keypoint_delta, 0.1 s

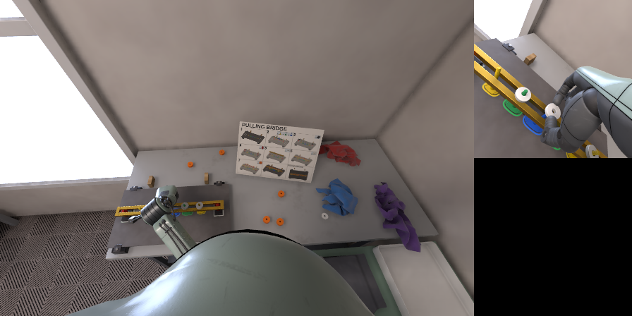R -302 830 362, 0 100 1, -20 -1 98, 13, tips 22 33 128, 24 78 130, 8 53 78, -13 50 69. Base. Head 10 53. Camera 948, 0 80 61, 100 0 0

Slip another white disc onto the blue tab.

R500508500499500505501500496t500501499i501496499m500500501r500500501 E499500
